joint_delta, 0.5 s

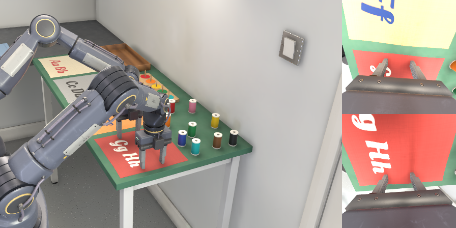R joints -7 50 12 82 -34 60 -49, 537 -86 793, 0 0 -100, 100 -8 0, 62. L joints -4 51 14 78 -35 62 -62, 555 114 793, 0 0 -100, 100 -8 0, 62. Torso joints 408. Base. Camera -90 -1065 1617, 50 72 -48, 83 -55 6

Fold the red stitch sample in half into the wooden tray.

R502503499499499498499499 L500503500497500501499497
